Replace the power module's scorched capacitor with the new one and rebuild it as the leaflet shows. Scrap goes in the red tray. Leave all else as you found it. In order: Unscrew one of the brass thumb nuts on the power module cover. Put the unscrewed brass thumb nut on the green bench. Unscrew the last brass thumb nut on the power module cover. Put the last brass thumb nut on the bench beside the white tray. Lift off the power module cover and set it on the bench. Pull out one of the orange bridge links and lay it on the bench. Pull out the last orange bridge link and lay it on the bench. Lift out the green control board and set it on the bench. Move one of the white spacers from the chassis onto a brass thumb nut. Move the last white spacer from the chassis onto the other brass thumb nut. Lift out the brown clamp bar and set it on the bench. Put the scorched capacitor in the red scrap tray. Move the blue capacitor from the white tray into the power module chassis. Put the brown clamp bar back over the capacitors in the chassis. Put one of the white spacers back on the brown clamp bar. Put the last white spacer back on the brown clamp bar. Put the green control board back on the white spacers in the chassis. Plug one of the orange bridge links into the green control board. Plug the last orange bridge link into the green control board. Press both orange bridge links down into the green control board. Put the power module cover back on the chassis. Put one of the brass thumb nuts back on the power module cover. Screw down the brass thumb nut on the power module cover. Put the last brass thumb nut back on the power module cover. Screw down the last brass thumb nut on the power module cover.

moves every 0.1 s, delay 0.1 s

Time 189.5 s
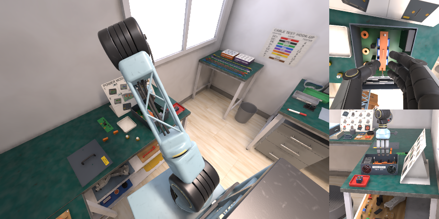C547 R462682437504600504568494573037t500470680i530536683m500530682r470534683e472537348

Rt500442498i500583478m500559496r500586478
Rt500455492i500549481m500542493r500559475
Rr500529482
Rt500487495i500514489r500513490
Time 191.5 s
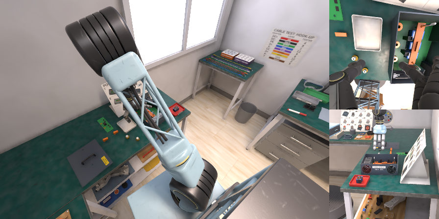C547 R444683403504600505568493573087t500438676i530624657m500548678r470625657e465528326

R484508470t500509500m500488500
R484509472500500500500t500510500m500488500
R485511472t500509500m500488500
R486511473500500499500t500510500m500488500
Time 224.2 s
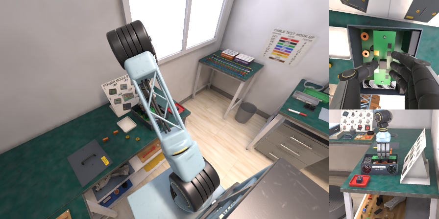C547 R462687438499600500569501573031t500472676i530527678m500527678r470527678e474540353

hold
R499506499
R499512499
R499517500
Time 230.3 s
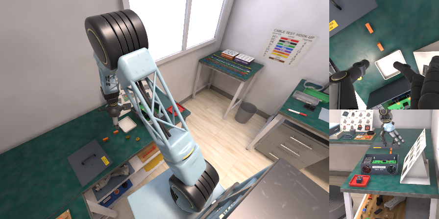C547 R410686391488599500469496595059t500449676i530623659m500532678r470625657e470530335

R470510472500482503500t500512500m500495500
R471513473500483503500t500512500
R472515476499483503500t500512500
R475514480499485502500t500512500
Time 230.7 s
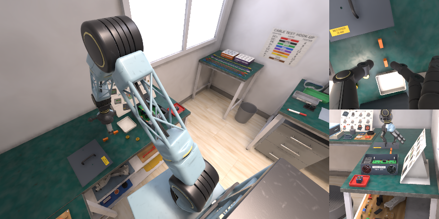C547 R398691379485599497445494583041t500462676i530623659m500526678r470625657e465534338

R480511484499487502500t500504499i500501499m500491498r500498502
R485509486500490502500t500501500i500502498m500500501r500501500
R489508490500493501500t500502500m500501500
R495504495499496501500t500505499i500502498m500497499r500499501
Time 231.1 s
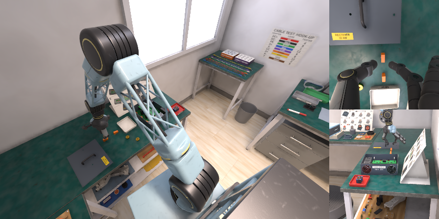C547 R389696372484598493431493572030t500469675i530622659m500523678r470625657e462538340

Rt500503500i500503497m500502500r500499500
hold
R500500500500500500500r500503497
R499502500
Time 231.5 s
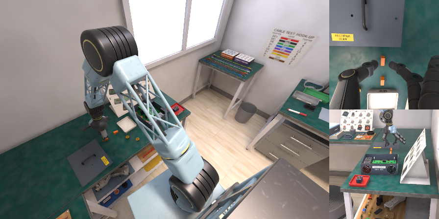C547 R389697372483598492429494570029t500472675i530622659m500524678r470620661e462538341

R501510501r500505496
R501519501r500505496
R501523501r500503497
R500522501
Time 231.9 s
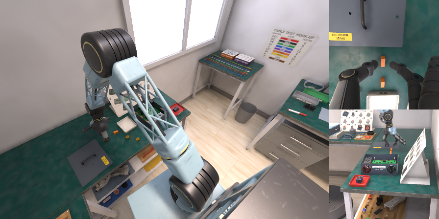C547 R389702372484598492429494570030t500472675i530622659m500525678r470625657e460542344

R500517500
R500513500r500503497
hold
R500502500
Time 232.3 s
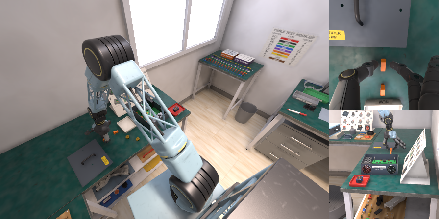C547 R389709372484598492429494570030t500472675i530622659m500525678r470622659e458545346

hold
hold
Rt500501500i500503497m500499500r500502498
Rt500504500m500495500
hold
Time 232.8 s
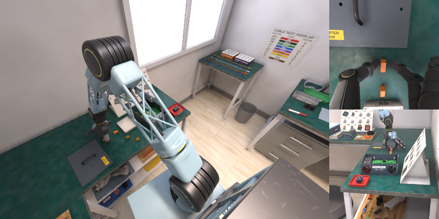C547 R389709372484598492429494570029t500472675i530622660m500525678r470622659e457546346

Rt500504500i500503497m500495500
Rt500504500m500495500
Rt500504500m500495500
Rt500504500m500495500
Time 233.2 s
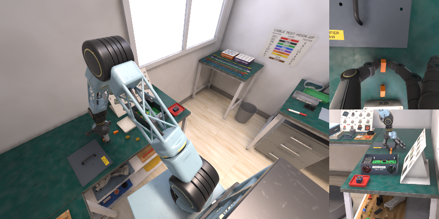C547 R389709372484598492429494570020t500476675i530621660m500519678r470621660e457546346

Rt500504500m500495500
Rt500504500m500495500
Rt500499500m500499500
Rt500504499i500502498m500492497r500502498
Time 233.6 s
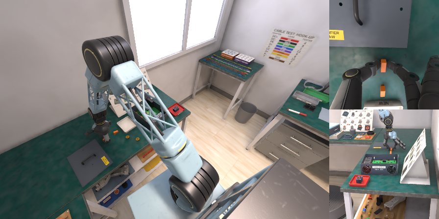C547 R389709372484598492429494570011t500480676i530621660m500515678r470621660e457546346

Rt500509496i500499501m500484492r500498501
Rt500514494i500495504m500479490r500494505
Ri500493506m500481491r500493506
Rt500514495i500492506m500481491r500494504
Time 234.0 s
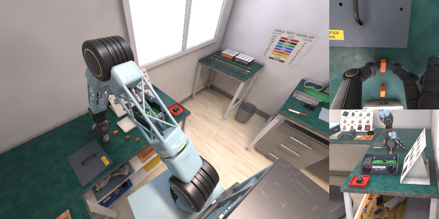C547 R389709372484598492429494570008t500481675i530619662m500512677r470616664e457546346

Rt500513495i500493505r500495504
Rr500495503
R500498500i500499501r500494504
R500491500
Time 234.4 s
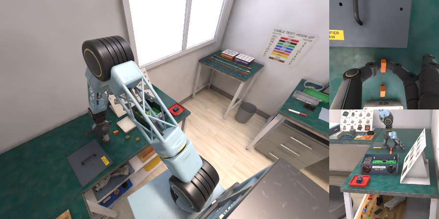C547 R389709372484598492429494570008t500481675i530607671m500512677r470610669e457546346

R501482500501499500500r500495503
R506472504502499499500
R512466511502500497500
R520466520503500497500
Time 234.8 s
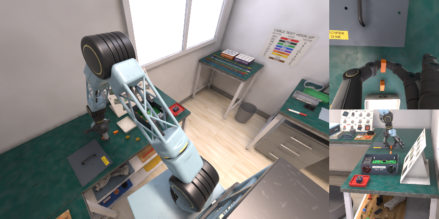C547 R390700373484599494428493569008t500481675i530608670m500512677r470603673e462539341

R528470527504500496500i500499500r500498501
R533477532504500496500
R534482534504500496500i500498501e513490495
R536487536504500496500i500495503r500498501
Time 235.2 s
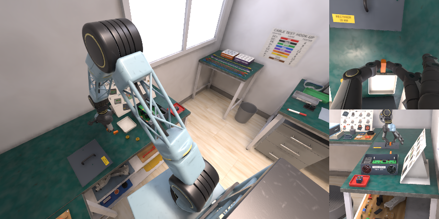C547 R402689386489599499428492569008t500481675i530607671m500512677r470602674e469532338

R537489538504500495500i500494503
R538491540504500495500
R537494540504500496500i500497502r500499500
R536496539504500496500i500496502
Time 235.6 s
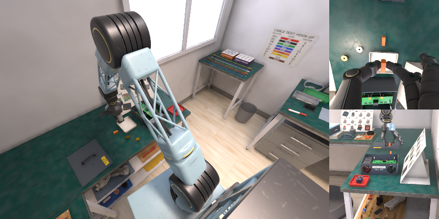C547 R418684402495600505428493569008t500481675i530601674m500512677r470600674e474530340

R536497537504500496500r500499500
R537499536504500496500i500499500r500497501
R537500536505500496500i500499500r500496501
R537501538505500496500i500498500r500496501
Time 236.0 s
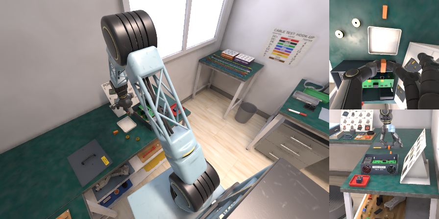C547 R434683418500599510427493568008t500481675i530598675m500512677r470597675e478531344

R534501538504500496500
R529504532503500497500i500498501m500481492
R521509523503500498500
R511513512
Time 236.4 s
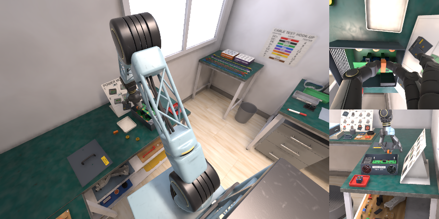C547 R447685433505599515427493568008t500481675i530595676m500513677r470594676e480534350

R503514504501500499500
R500510500
hold
hold
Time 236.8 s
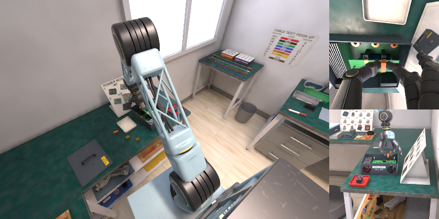C547 R449690435506599516427493568008t500481675i530595676m500513677r470594676e478537352

hold
R500502500504500500500
R500503500508501500500
R499504498511502500500
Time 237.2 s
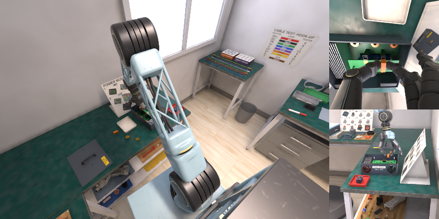C547 R449690435506598520427490568008t500481675i530595676m500513677r470594676e476536350

R499505498512502500500
R499505498511501500500
R500504498510501500500
R500504499508501500500
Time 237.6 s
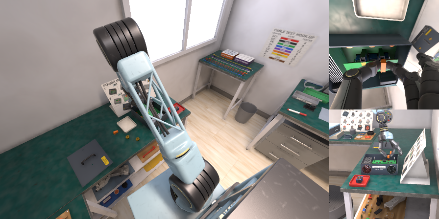C547 R449692435506594535429479567008t500481675i530595676m500513677r470594676e466536342

R500504499505501500500
R500505501
R501506501501500499500
R501505499
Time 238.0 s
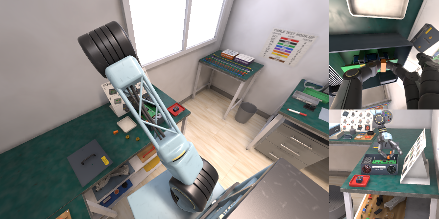C547 R449693435506591540430475566008t500481675i530595676m500513677r470594676e462538340

R501503496
R500501497
R499500498499500499500
R499501500494500499500
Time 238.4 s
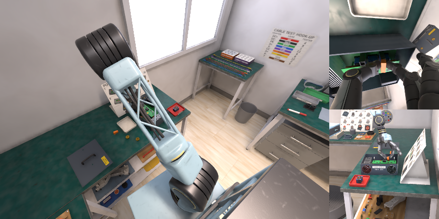C547 R449695434506591541429475566008t500481675i530595676m500513677r470594676e460539339

R499501503488499499500e523500524
R500503505485499499500
R499504504484499499500
R499503503488500501500
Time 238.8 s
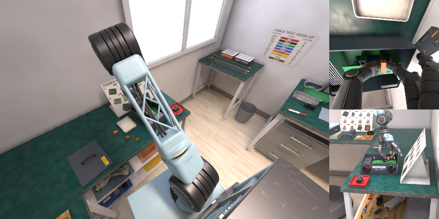C547 R449696435508596526428488568008t500481675i530595676m500513678r470594676e469540350

R500504502494500502500
hold
hold
Rt500511496m500483493
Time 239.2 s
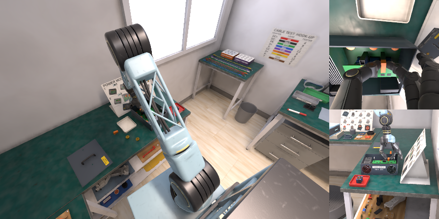C547 R449697436507598518428493569008t500481675i530595676m500513677r470594676e472541354

Rt500505498m500493497
Rt500499500m500500501
Rm500501500
Rt500499500
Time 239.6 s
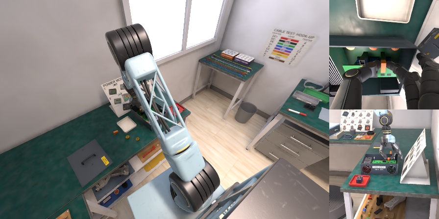C547 R449697436507598518428493569011t500480675i530595676m500514678r470594676e472541354

Rm500501499
Rt500498500i500504498m500503500r500504498
Rt500493500i500510495m500509500r500510495
Rt500489500i500517491m500511500r500516492
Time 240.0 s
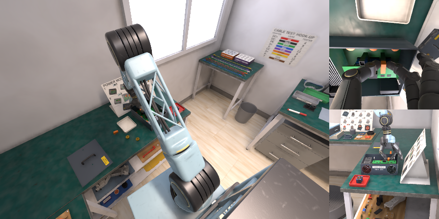C547 R449697436507598518428493569017t500477675i530598675m500518678r470598674e472541354

Rt500492500i500516490m500508500r500521488
Rt500497500i500516489r500515490
Ri500513490r500513490
Rt500502500i500510492r500508493
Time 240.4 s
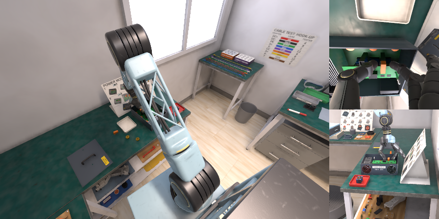C547 R449697436507598518428493569031t500470675i530618662m500525678r470618662e472541354

Ri500506495r500506495
hold
Rr500502499
hold
hold
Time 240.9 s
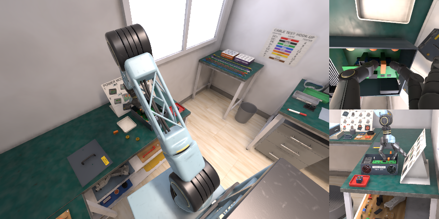C547 R449697436507598518428493569030t500472675i530625657m500525678r470625657e472541354

R500493501
R500484501
R498473499499500501500
R495467495
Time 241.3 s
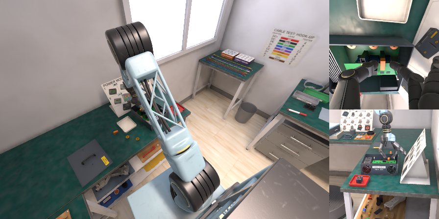C547 R448691436507598517428493569030t500472675i530625657m500525678r470625657e475538351

R485474484497500502500
R472487470495500504500
R466497464495500505500
R465498464495500505500
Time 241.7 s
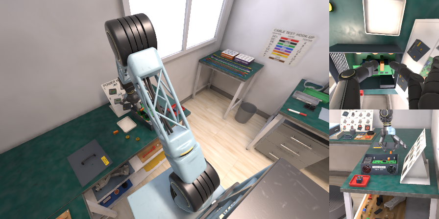C547 R438684425502599512428493569030t500472675i530625657m500525678r470625657e477532345

R465500464494499505500
R464504464494499506500
R464507464494500506500
R464509464494500505500
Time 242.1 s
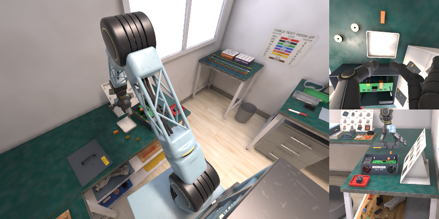C547 R423685409494600505428493569030t500472675i530625657m500525678r470625657e475532343

R465513465494499505500
R468516467494499506500
R472517472495500506500
R476517477495500505500
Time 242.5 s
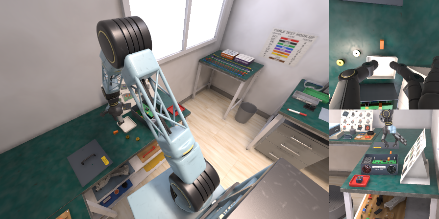C547 R409691395487599497428493569030t500472675i530625657m500525678r470625657e472535345

R481515481496500503500
R486512486497500503500
R492507492
hold
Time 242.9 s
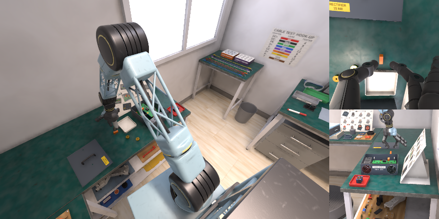C547 R403696389484598493428493570030t500472675i530625657m500525678r470625657e470538347

hold
hold
R503510497
R505521495
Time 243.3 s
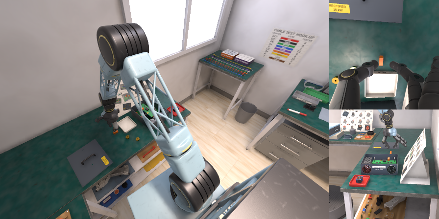C547 R403698388483598492428493570030t500472675i530625657m500525678r470625657e469538348

R504525496500499500500
R501522499
R500518499
R500512499
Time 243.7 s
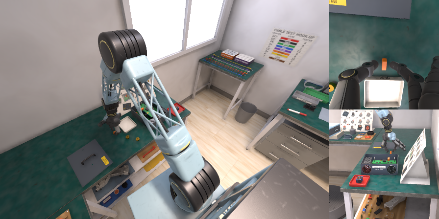C547 R404707387484598492428493569030t500472675i530625657m500525678r470625657e467544352

R501506499
hold
R500500500
hold
Rm500499500
Rt500503500m500496500
hold
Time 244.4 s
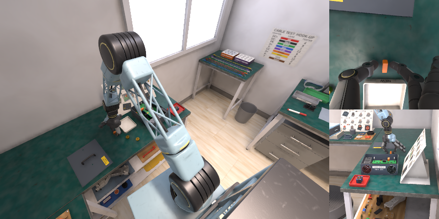C547 R404709387483598492428493569029t500472675i530625657m500525678r470625657e466545353

Rt500503500m500496500
Rt500503501m500496500
Rt500503501m500496500
Rt500504500m500496500
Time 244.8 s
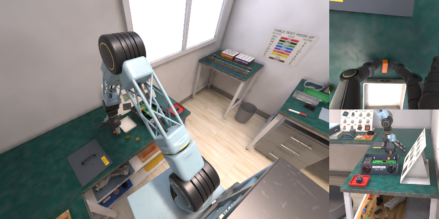C547 R404709387483598492428493569021t500476676i530625657m500520678r470625657e466545353

Rt500505500m500495500
Rt500505500
Rt500505500m500495500
Rt500501500m500499500
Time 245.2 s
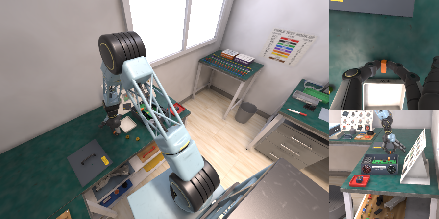C547 R404709387483598492428493569012t500480676i530625657m500516678r470625657e466545353

Rt500504498i500498502m500491496r500499501
Rt500509496i500494505m500483492r500495504
Rt500513494i500493506m500478489r500492507
Ri500492506m500480491r500492506
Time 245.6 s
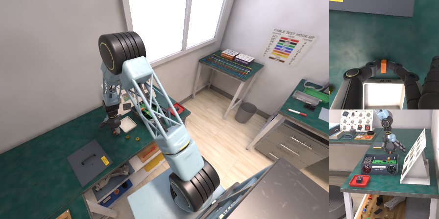C547 R404709387483598492428493569009t500482675i530621660m500514677r470622660e466545353

Ri500492506m500479491r500492506
Ri500492506r500492506
Ri500492505r500492505
Ri500492505r500492505
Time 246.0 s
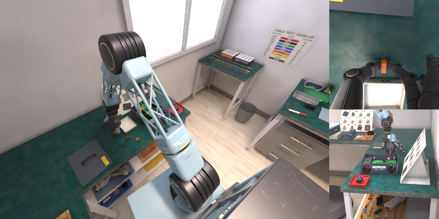C547 R404709387483598492428493569008t500482675i530612667m500514677r470612667e466545353

R500498500i500492505r500492505
R500491500i500492505r500492505
R501481500
R507470503502500498500
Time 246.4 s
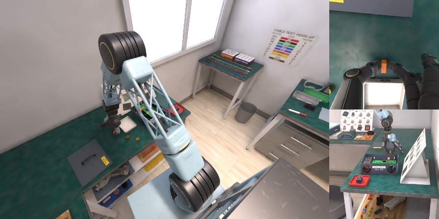C547 R404708387483598492428493569008t500482675i530603673m500514677r470604672e467544352

R514462508503500496500
R525463516503500495500
R535468524503500494500
R542476528503500494500
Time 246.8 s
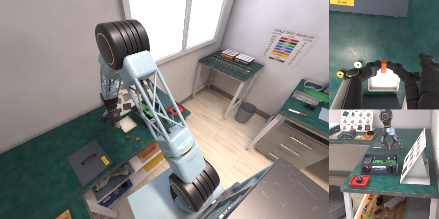C547 R412692392488599497428494569008t500482675i530600675m500514677r470600675e474532343

R545481528504500494500
R546487528504500494500
R546491529504500493500
R546494531504499493500
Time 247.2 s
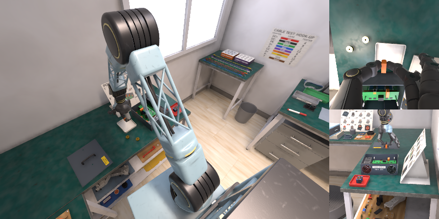C547 R431684404496600502427496568008t500482675i530600675m500514677r470600675e480528341

R546496532504499494500
R547500533504500494500
R545502532504500494500e500504507
R536505525503500495500
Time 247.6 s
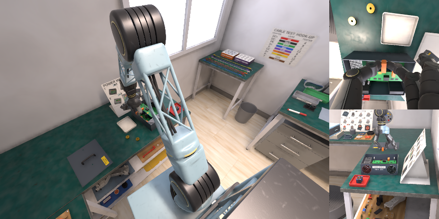C547 R451683418504600508426498568008t500482675i530600675m500514677r470600675e483529344

R526508518503500496500
R514514510
R504517503
R500512499
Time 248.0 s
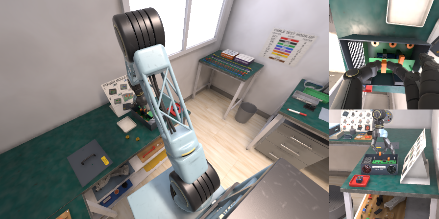C547 R460688425509599510426499567008t500482675i530600675m500514677r470600675e482532348

hold
hold
hold
R500502499504500500500
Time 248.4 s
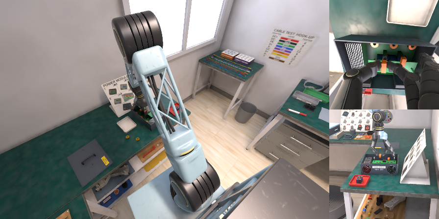C547 R460690425509599511426499567008t500482675i530600675m500514677r470600675e481532348

R500503498508500500500
R499504497511501500500
R499504498513501500500
R500504498512500500500
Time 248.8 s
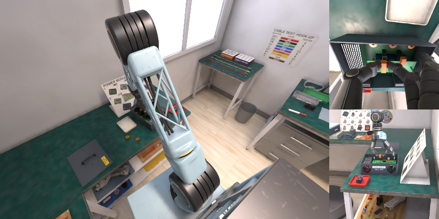C547 R460691424509598520427493568008t500482675i530600675m500514677r470600675e477531344

R500503497510500500500
R500504498508500500500
R500504498506500500500
R500505499
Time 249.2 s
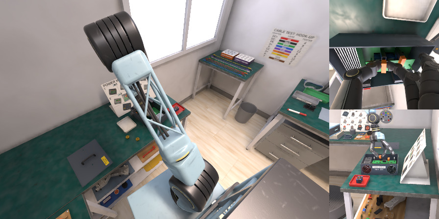C547 R460693424508593535427481566008t500482675i530600675m500514677r470600675e466532336

R501506499
R501505499
R501503497
hold
